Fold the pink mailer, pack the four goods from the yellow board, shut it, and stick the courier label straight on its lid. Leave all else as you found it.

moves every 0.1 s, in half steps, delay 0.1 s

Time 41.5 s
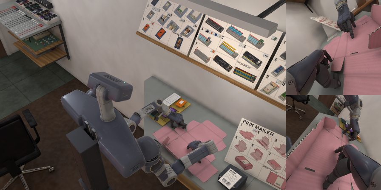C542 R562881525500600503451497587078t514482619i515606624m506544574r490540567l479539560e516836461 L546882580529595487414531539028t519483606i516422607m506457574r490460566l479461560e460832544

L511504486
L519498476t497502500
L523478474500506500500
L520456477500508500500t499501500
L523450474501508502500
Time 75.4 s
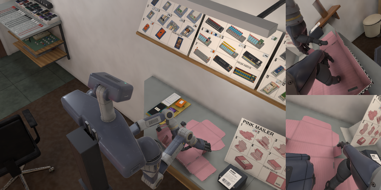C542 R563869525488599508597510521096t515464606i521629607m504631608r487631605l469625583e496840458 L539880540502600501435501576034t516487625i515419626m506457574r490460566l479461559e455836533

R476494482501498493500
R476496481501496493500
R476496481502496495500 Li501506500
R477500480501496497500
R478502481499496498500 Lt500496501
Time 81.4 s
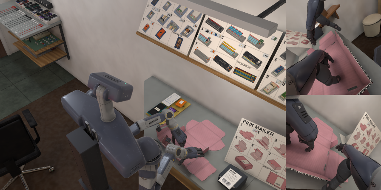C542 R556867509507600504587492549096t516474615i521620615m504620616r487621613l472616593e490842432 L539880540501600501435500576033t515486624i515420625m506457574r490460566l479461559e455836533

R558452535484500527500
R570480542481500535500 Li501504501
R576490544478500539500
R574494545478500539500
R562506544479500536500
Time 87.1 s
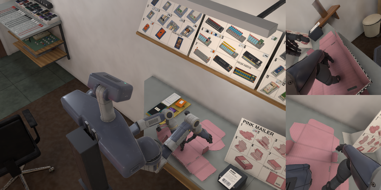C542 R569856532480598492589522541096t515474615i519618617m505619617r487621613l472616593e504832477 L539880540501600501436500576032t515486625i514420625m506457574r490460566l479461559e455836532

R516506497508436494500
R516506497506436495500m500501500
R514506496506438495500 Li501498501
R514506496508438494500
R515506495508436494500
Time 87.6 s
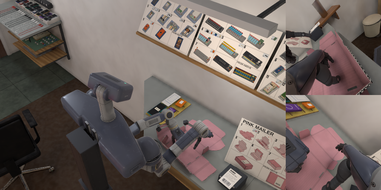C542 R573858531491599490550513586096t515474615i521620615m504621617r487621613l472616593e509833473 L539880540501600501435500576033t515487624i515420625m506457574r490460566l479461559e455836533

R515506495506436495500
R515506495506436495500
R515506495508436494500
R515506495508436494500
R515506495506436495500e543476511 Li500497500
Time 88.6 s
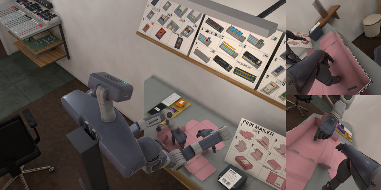C542 R581860528507600505437501577096t515474615i521620615m504621617r487621613l472616593e532821476 L539880540501600501435500576033t516486624i515420625m506457574r490460566l479461559e455836533

R502500499500496500500
Lt500500501
hold
Ri500499501
Rt500503503i500496504m500498502
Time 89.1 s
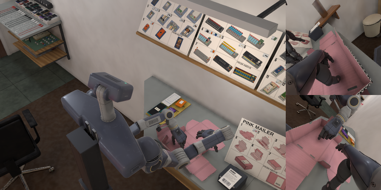C542 R582860528507600505433501574096t515474615i521620615m504621617r487621613l472616593e533821476 L539880540501600501435500576033t516486624i515420625m506457574r490460566l479461559e455836533

Rt501507505i500491506m500493504r500496503l500499501 Li499497501
Rt499511507i500487508m500488507r500492506l500495504
Rt500511506m500488507l499492506
Rr500491505
Rr500493504l499496503 Li500496501
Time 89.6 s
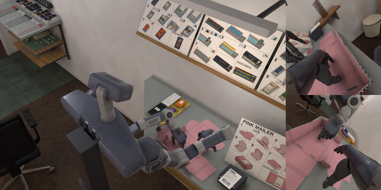C542 R582860528507600505433501574096t515486623i521607624m504608625r487612619l471609599e533821476 L539880540501600501435500576033t515486624i515420626m506457574r490460566l479461559e455836533

Rl501496503
hold
R501502502t500503501i500496502m500499500r500496500l501495503
R501506502t500510502i500492502m500497500l500497502 Lt501501501i500495500
R501508502t499504501i500496501m500495500r500496500l500497502
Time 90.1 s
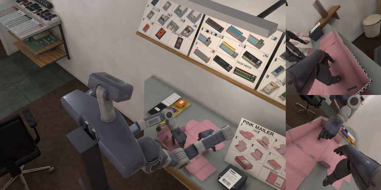C542 R582861528507600505433501574096t516491624i521601626m504605625r488604622l472603603e533821476 L539880540502600500435501576032t515486625i515420626m506457574r490460566l479461559e455836533

R500510500t499502500i500499500m500495500r500497500
R502508499t500511502i501500500m500497500r500495500l500496502 Lt501502500
R502508499t500502500i500504499m500497500r500497500l500498501 Li500495500
R501508502t500503500i500503498m500495500r500495500l500497501
R501508502i500504498r500496500l500499501
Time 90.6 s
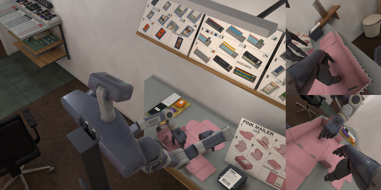C542 R582863528507600505433501574085t515498625i521598627m504599625r488599622l472599605e533821475 L539880540501600500435501576033t516486624i515420625m506457574r490460566l479461559e455836533

R500508500t500502499i500495499m500495500r500495500l500495502
R502508499t500503499m499495500r500496500
R502508499t500503500i500496498m499495500r500495500l501494503 Lt500502501i499495500
R501508502t500504500i500500499m500495500r500496500
R501508502t500506500i500497500m500495500r500495500l500495502
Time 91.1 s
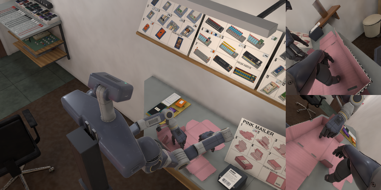C542 R582865528507600505433501574075t515501624i521592626m504592625r488592622l472593608e533821475 L539880540501600501435500576033t515486624i515420625m506457574r490460566l479461559e455836533

R501508502t500505500i500495500m500495500r500496500
R502508499t500505500i500496500m500495500r500495500l500495501
R500508500t500504500i500496500m500496500r500496500
R501508502t500504500i500496500m500495500r500495500l500495500
R501510502t500504500i500496500m500496500r500496500 Li500494500
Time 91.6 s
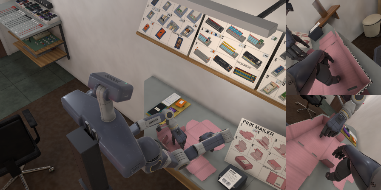C542 R582867528507600505433501574060t515509624i521586626m504584625r488584622l473585610e533822475 L539880540501600501435500576033t515486624i515420625m506457574r490460566l479461559e455836533

R502508499t500504500i500496500m500495500r500495500l500496500
R500508500t500504500i500496500m500496500r500496500l500497500
R501508502t500504500i500495500m500495500r500495500l500496500
R501508502t500504500i500495500m500496500r500496500l500496500 Lt501503500
R500506500t500504500i500495500
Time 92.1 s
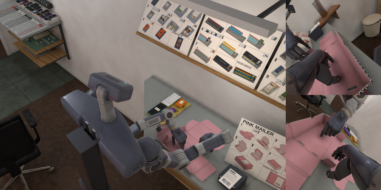C542 R582869528507600505433501574048t515515624i521579626m504577625r488577622l472579609e533822475 L539880540501600501435500576033t515486624i515420625m506457574r490460566l479461559e455836533

R500504500t500508499i500495499m500498499
Rt501519496i500490498m500494498 Lt500503500
Rt500503500i500498500m500499500
Rt501509499i500494500m500496500r500496500l500497500
Rt500497502i500501501m500501501 Lt500502501i499494501
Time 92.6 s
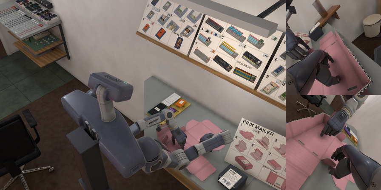C542 R582869528507600505433501574030t515527623i521571625m504573625r488575622l472577609e533822475 L539880540501600500435501576033t515487624i515420625m506457574r490460566l479461559e455836533

Rt501511498i500494499m500497500r500494500l500495500
Rt499499500i500499500m500500501 Li500494501
Rt500511497i500493498m500496499r500495500l500494500 Li500494501
Rt499495502i500500501m500498500l500497500
Rt500502500i500499500l500497500
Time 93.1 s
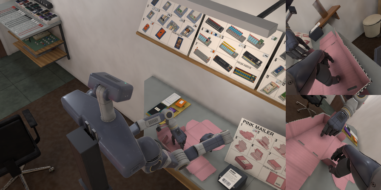C542 R582870528507600505433501574017t516535622i521565624m504569625r488568622l472570609e533822475 L539880540502600500435501576033t515486624i515420626m506457574r490460566l479461559e455836533

Rt502515495i500492498m500495499
Rt500499500i501500500m500500501
Rt501507498i500496499m500497499
Rt499489504i500503502m500499501r500497500l500497500
Rt500499501i500500501m500499500
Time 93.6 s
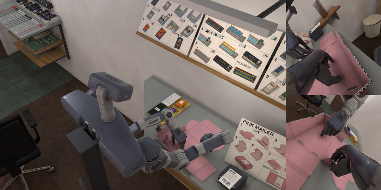C542 R582869528507600505433501574011t516538622i521562624m504566625r488567622l472568610e533822475 L539880540502600500435501576033t515486624i515420626m506457574r490460566l479461559e455836533

Rt501511496i500494498m500496499 Lt501502501
Rt500499500i500499500m500499500 Li500493500
Rt500507498i500496499m500497499r500496500l500497500
Rt502517492i499490497m500494498
Rt504532482i499481492m500490496
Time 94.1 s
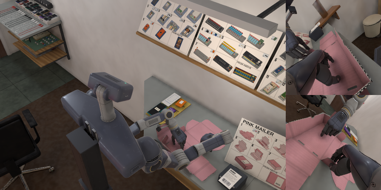C542 R582870528507600505433501574002t516544621i521559624m504562624r488561622l472564610e533822475 L539880540501600500435501576033t516486624i515420625m506457574r490460566l479461559e455836533

Rt504526485i499484493r500498500l501497500
Rt504525485i500481491 Lt500503501
Rt504526485i500478491m501493498r500497500l500497500 Li499494500
Rt504526484i499478490m501492497l500498500
Rt503527484i499477490m501491497r500497500l500498500
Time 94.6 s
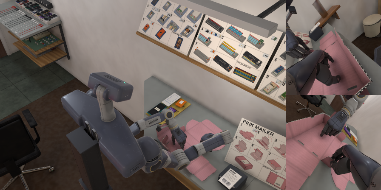C542 R582870528507600505433501574000t516547620i518559624m504559623r488558622l472560610e533822475 L539880540501600501435500576032t515486624i515419625m506457574r490460566l479461559e455836533

R493498494503498497500i502476489m500490496l500498500
R477492484507496490500
R464492475510496484500
R458496471510496484500t505528483i501475489m501490496r500499500l500499500
R453504471510494484500 Lt500504501
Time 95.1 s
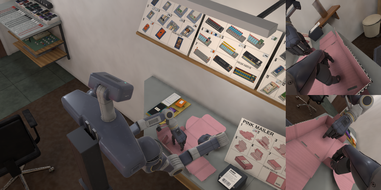C542 R577868524517598513431502573000t515547620i519559625m503557623r488556622l472558610e522831469 L539880540501600500436500577033t516486624i516419625m506457574r490460566l479461559e455836533

R452510474510494484500
R453520475508494485500t504529482i501474487r500499500l500499500
R456532476507494486500 Li499496501
R464542479505494487500
R472548482504496489500t503527484m501492497
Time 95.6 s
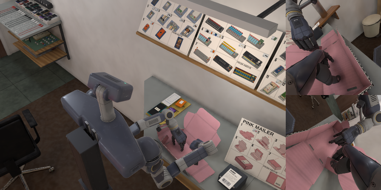C542 R566871518532591525429506570000t517549620i518560625m504556623r488555622l472557610e507839457 L539880540501600501436500577033t515486625i515418626m506457574r490460566l479461559e456836533

R483552488504496494500t502525485i501471486 Lt500505500i499497500
R497552493
R505542497t498523486i501470485 Li499498500
R509528500 Lt501506500
Rt500526482i500474488
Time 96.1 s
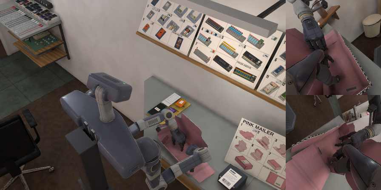C542 R563877517535589529427506568000t522551619i519561626m504555623r488555622l472557610e503841453 L539880539502600501436501576033t514486624i514418626m506457574r490460566l479461559e455836532

Li500499500
Lt502506501
R507530501 L495532503
R506536499 L496524502i500499500
R506538499t498524484 L500516500t502506501i501500500
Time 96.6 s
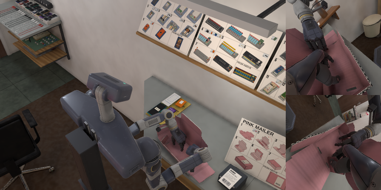C542 R564877517535589529427506568000t523553617i521563626m504555623r488555622l472557610e503841453 L539880539501600501436500577033t514486624i514418626m506457574r490460566l479461559e455836532

R505536497494502501500 L502508499
L499476503498496501500
L494426505497492499500t502505500
L481392520497480497500t500498500i500501500
L454396539493460494500t499496500
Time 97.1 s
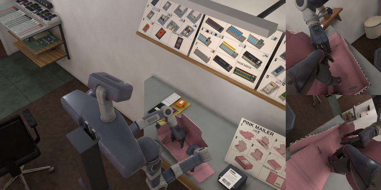C542 R564877517535589529428506569000t523553617i521563626m504555623r488555622l472557610e503841453 L537866541502600499430502571038t516491625i515419626m506457574r490460566l479461559e454837532

L436416556489444494500
L428436569483438497500t499497499
L427460576478436499500t500501499i500498500
L426482578472438502500
L427496580470440503500t500502500
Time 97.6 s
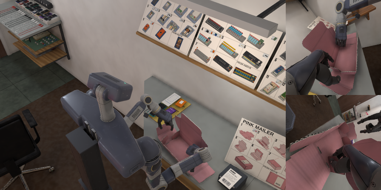C542 R564877517535589529428506569000t523553617i521563626m504555623r488555622l472557610e503841453 L517850559510598485403513521036t515488624i515418626m506457574r490460566l479461559e441841529

L430502581470440503500
L440526570473446504500
L457562551479458503500
L477578522488474497500t500504500i500496500
L500570491496488491500
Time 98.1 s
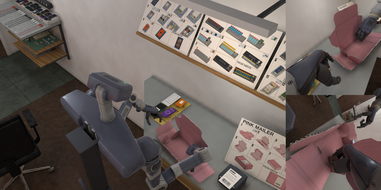C542 R564877517535589529428506569000t523553617i521563626m504555623r488555622l472557610e503841453 L503858574519593470404512476037t515489624i515417626m506457574r490460566l479461559e434842525

L515548471501496484500t500506500i500494500
L522520461502498477500
L521502459504496476500t500506500i500494500
L517494461507492477500
L517492461506492480500t500506500i500493500
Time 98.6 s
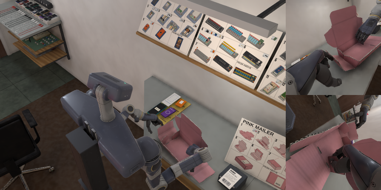C542 R564877517535589529428506569000t523553617i521563626m504555623r488555622l472557610e503841453 L507865565540588474410532471050t515498624i515408626m506457574r490460566l479461559e417841513

L520494462507492481500i500494500
L523496459506488484500t500505500i501493499e441484483
L528496452503486488500i501495499
L531498448503486492500
L533500452503488497500
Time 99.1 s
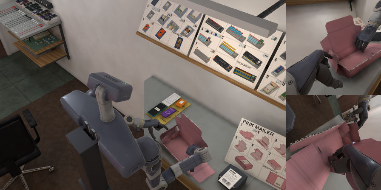C542 R564877517535589529428506569000t523553617i521563626m504555623r488555622l472557610e503841453 L513863553554583483419545463061t515504624i515399625m506457574r490460566l479461559e403837508

L532502459501492497500t500496501i501505502
L530504469t500487502i501515503m500500498r500500498l500500499
L523508478500502500500t500476501i501527502m500500497r500500497l500500497
L518506492500508500500t502462497i503540498m500500497
L516506497501514497500t503457492i504543492m500500497r500500497l501500497
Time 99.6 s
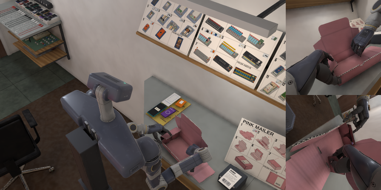C542 R564877517535589529428506569000t523553617i521563626m504555623r488555622l472557610e503841453 L519864545555582485420547462027t515483626i516425627m506457571r490460564l479461557e402837509

L515506500503514497500t503469492i503529492m500500497r500500497l501499498
L514506502503514497500t501485496i501511496m500500498r500500498
L516506501500514496500t499509501i498487503m500500501r500500501l500500501
L514504502500510496500t498526503i497470505m500500505r499499503l500501503
L510502502502506499500t498531502i497467503m500500505r500500504l500502503
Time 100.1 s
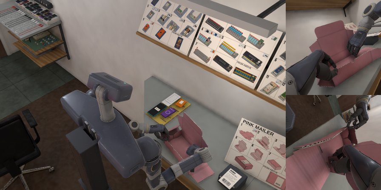C542 R564877517535589529428506569000t524553617i521563626m504554623r488555622l472557610e503841453 L522865545556580479418550473008t516470623i517436625m506457571r490460562l479461556e406839512

Lt498528501m500500502l500501502
Lt499512499i499490499m500500501r500500503l500500502
Lt500503500r500500503
Lr499500503
hold
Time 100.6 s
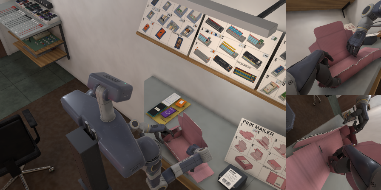C542 R564877517535589529428506569000t524553617i521563626m504554623r488555622l472557610e503841453 L522865545556580479418550474043t515494624i515413625m506457574r490460567l479461560e406839512

L503496501t500497500i500503500r499500500
L499470503t500492500i500507500m500500499r500500498l500500499
L493444510498500501500t501490500i501509500m500500498l500500498
L488436527494500507500t500495500i500504500m500500499
L482442550488500517500t500502500i500498500m500500501l501500500
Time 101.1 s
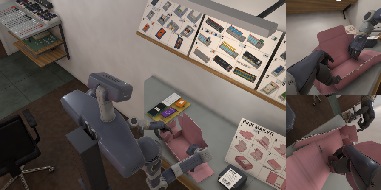C542 R564877517535589529428506569000t524553617i521563626m504554623r488555622l472557610e503841453 L521856546555580478417549473031t515485624i515421625m506457572r490460565l478461558e406839512

L473462583479502532500t500506500i500494500r500500501l501500501
L463484610474502543500
L461498620471500547500t500503500i500497500l500500501
L464512607473500541500
L479542565481502526500
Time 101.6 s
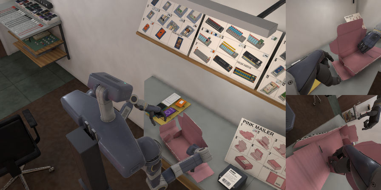C542 R564877517535589529428506569000t524553617i521563626m504554623r488555622l472557610e503841453 L510850571528587459407514466039t515491624i515415625m506457574r490460566l479461559e433842524

L496562524492502512500
L502544504
L503516497501500502500
L504502498501500502500
hold
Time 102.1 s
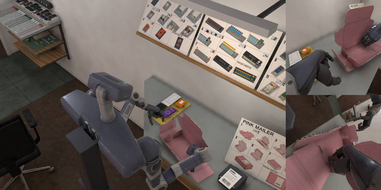C542 R564877517535589529428506569000t524553617i521563626m504554623r488555622l472557610e503841453 L507859577519586453406503467040t515491625i515415625m506457574r490460566l479461559e440841530

hold
L510540489494502507500
L517576479486502513500
L519578474484500514500
L520562473490498511500t500503500i500497500
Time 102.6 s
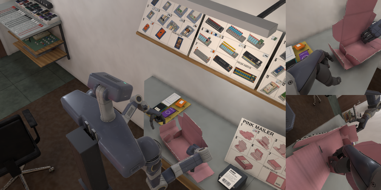C542 R564877517535589529428506569000t524553617i521563626m504554623r488555622l472557610e503841453 L510871573512583446406493468040t515491625i515415625m506457574r490460566l479461559e440841529

L519538469494494507500
L516514468499488503500t500504500i500497500
L513496467502486495500t500504500i500497500
L512484468506484489500t500502500
L512480468506482489500
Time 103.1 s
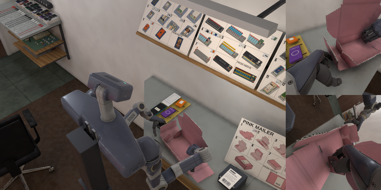C542 R564877517535589529428506569000t524553617i521563626m504554623r488555622l472557610e503841453 L514874564519583447409494458047t515496625i515410625m506457574r490460566l479461559e432843523

L512482468505484491500t499501500i500499500
L514484469505484496500
L514486469506482499500t500501500
L515488471511482499500
L517490470513482500500t500501500i501501501
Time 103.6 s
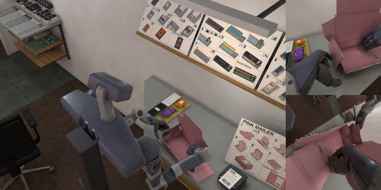C542 R564877517535589529428506569000t524553617i521563626m504554623r488555622l472557610e503841453 L517870557530585457418501443049t515497625i514409625m506457574r490460566l479461559e420842518

L516492473514484502500t500496500i501506501r500500499
L516492477515488500500t500490500i502512500m500500497r500500497l500499498
L513496485510494498500t501481499i503520499l501500497
L507498492t500503500i502498500m500500501r500500501l500500501
Lt500508500i501492500l500500502
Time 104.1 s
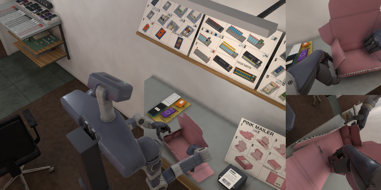C542 R564877517535589529428506569000t524553617i521563626m504554623r488555622l472557610e503841453 L520869553534589469424507435033t515486624i514419625m506457572r490460564l479461558e415841517

Lt500513500i501488500l500500502
Lt500505500i502492500
Lt500501500i502495500
Lt500499500
L505500497505500497500
L506498493513500494500t500499500i502499500
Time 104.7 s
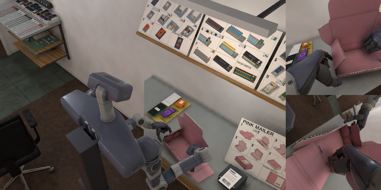C542 R564877517535589529428506569000t524553617i521563626m504554623r488555622l472557610e503841453 L520868552534589469424507435050t515497625i515408625m506457574r490460566l478461560e415841517

L506494489519502489500t500496500i501504500
L508492488524506485500i501505500
L510492489522508485500i501506500
L510494489519512489500t500497500i502505501
L512496488516516492500t501483499i503518500m500500498r500499498l501500498
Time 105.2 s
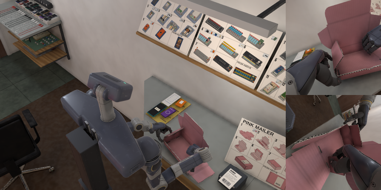C542 R564877517535589529428506569000t524553617i521563626m504554622r488555622l472557610e503841453 L521867551543589483425525439045t515493625i513410625m506457574r490460566l478461560e408840515

L514498487513520494500t502465494i505535496m500500497r500500497
L516500486510526498500t504454487i508547488m500500497l501500497
L518502483507530501500t502464490i506537491m500500497r500500497
L524502480506534504500t503471491i504525491m500500497r500500497l501500497
L518504487505534506500t499527506i496470507m500500504r500500502l500500502
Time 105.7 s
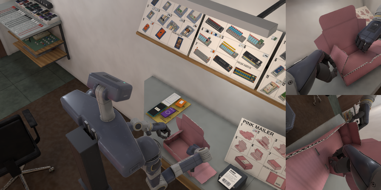C542 R565878517536589528428507569000t525552618i521561626m504552622r488555622l474557609e503841453 L523866550543589485415534459000t516459619i519450618m507457570r490460563l479461556e409840517

L516506486503528505500t500529505i497466507m500499503r500499503
Lt500527504i497463508m500499503r500499504
Li499468503m500500502r500500502l500500502
R504502498500500500500 L504500498500500500500i500470501
Li501472500
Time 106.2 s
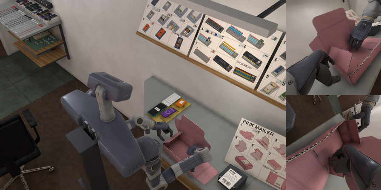C542 R565878517536589528429507570000t525551618i521560625m505551621r488555622l476556609e503841453 L523866549538591482410533472030t515488625i514429624m507456573r490460566l479461559e413841517

Li503483499
Li504491499
Li505496500
Ri499476489l498501500 Li505500500
Li505503501
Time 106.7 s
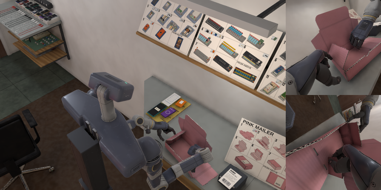C542 R567877517537589528429507570000t526551618i521560625m505550621r488555622l475555609e503841453 L523866550539590482410533471043t515490625i513405624m507457575r490460566l479461560e412841517

Li505504501
Li504504501
R487516501497498503500 L504504489501506502500i503504501
R479530503495496504500 L507504481499510503500i502503500
R478534501494494505500t496526483m500499500 L509502481
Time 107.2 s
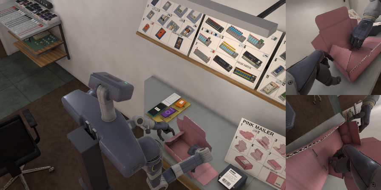C542 R566878517537589528429508570000t525551619i518559625m505550621r488555622l477555608e503841453 L523866549538591482410532472037t515489625i515417626m507457575r490460566l479461560e413841517

R483532501 Li503497500
L508504488500506500500
R484530499 Li504494501
hold
Li504493501
